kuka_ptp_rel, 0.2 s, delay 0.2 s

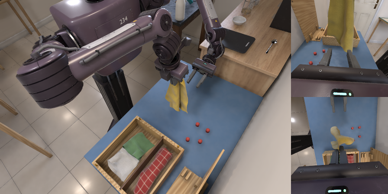R joints 115 16 -95 113 -69 22 97, 359 65 366, -2 21 -98, 99 10 0, 2. L joints 34 89 -75 110 -18 50 -146, 353 224 211, 9 -94 -34, -100 -10 0, 43. Torso joints 821. Base. Camera 651 -292 901, -48 34 -80, 69 72 -10

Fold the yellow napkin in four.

R: PTP_REL {A1 0.66, A2 -0.20, A3 -0.91, A4 -0.67, A5 0.76, A6 1.26, A7 -3.68}
R: GRIP(0.0)
L: PTP_REL {A1 -0.03, A2 -0.10, A3 -0.01, A4 0.02, A5 0.02, A6 -0.12, A7 0.01}
